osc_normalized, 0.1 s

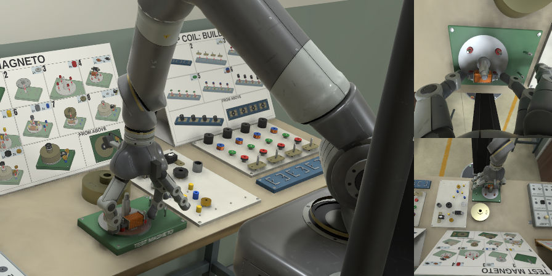R 515 50 40, 1 -2 -100, -2 -100 2, 76, tips 0 -51 176, 30 112 166, 0 48 178, -30 115 165. Camera -412 871 778, 62 -68 -40, -70 -71 11

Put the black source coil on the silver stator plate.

[0.000, 0.000, 0.044, 0.000, 0.000, 0.000, 0.00, 0.000, 0.000, 0.000, 0.000, 0.018, -0.013, 0.000, 0.000, 0.000, 0.000, 0.025, -0.018]
